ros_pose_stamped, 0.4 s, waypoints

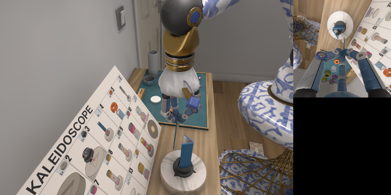R 314 482 1026, -1 -1 -100, 97 25 -1, 0, tips 0 -10 147, 6 4 145, -6 4 146. Base. Camera 158 806 1364, 49 -63 -61, -81 -58 -5
pose: {position: {x: 0.3141, y: 0.4816, z: 1.0259}, orientation: {x: -0.613, y: -0.790, z: 0.006, w: 0.003}}
gripper: {position: 0.0001}
thumb: {thumb_x: 0.0000, thumb_y: -0.0099, thumb_z: 0.1471}
index: {index_x: 0.0059, index_y: 0.0038, index_z: 0.1453}
middle: {middle_x: -0.0062, middle_y: 0.0035, middle_z: 0.1458}
base: {forward: 0.0000, left: 0.0000, turn_left: 0.000}

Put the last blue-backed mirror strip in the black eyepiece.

pose: {position: {x: 0.2937, y: 0.5123, z: 1.0140}, orientation: {x: -0.615, y: -0.788, z: 0.003, w: 0.005}}
gripper: {position: 0.0000}
thumb: {thumb_x: -0.0010, thumb_y: 0.0046, thumb_z: 0.1397}
index: {index_x: -0.0066, index_y: -0.0058, index_z: 0.1366}
middle: {middle_x: 0.0059, middle_y: -0.0080, middle_z: 0.1360}
base: {forward: -0.0001, left: -0.0003, turn_left: -0.001}
